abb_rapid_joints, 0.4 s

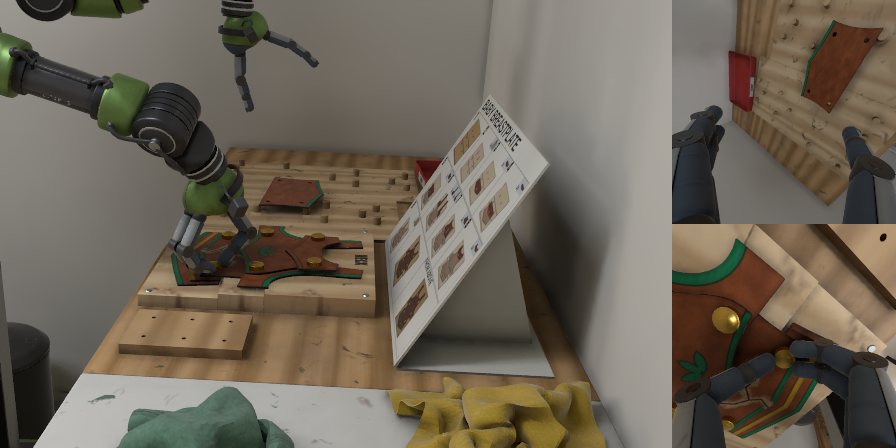R joints 4 -20 93 35 -47 120, 360 -196 2, -1 -1 -100, -79 -61 1, 14, tips 0 -17 130, 12 14 131, -12 15 131. L joints 7 -13 121 0 -111 0, 441 269 196, 58 8 -81, -80 -11 -59, 126, tips 0 75 145, 12 -74 147, -12 -74 147. Torso joints 832. Base. Camera 465 -1261 453, 6 94 -33, 100 -5 4
T_ROB_R: MoveAbsJ [4.4,-19.9,93.3,35.1,-47.4,120.0], vmax, fine, tool0;
T_ROB_R: g_MoveTo 14.2;
T_ROB_R: Set_thumb [0.0,-16.8,130.0];
T_ROB_R: Set_index [11.5,14.5,131.2];
T_ROB_R: Set_middle [-11.5,14.5,130.9];
T_ROB_L: MoveAbsJ [7.4,-13.2,120.6,-0.2,-111.3,0.4], vmax, fine, tool0;
T_ROB_L: g_MoveTo 126.1;
T_ROB_L: Set_thumb [0.0,75.2,145.4];
T_ROB_L: Set_index [11.5,-74.1,146.5];
T_ROB_L: Set_middle [-11.5,-74.1,146.5];
Set_torso [831.9];
Set_base [0.0,0.0,0.0];

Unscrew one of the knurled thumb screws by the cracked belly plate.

T_ROB_R: MoveAbsJ [8.7,-10.9,86.1,38.4,-87.0,70.1], vmax, fine, tool0;
T_ROB_R: g_MoveTo 0.0;
T_ROB_R: Set_thumb [0.0,-9.8,126.0];
T_ROB_R: Set_index [11.5,10.0,128.9];
T_ROB_R: Set_middle [-11.5,10.1,128.6];
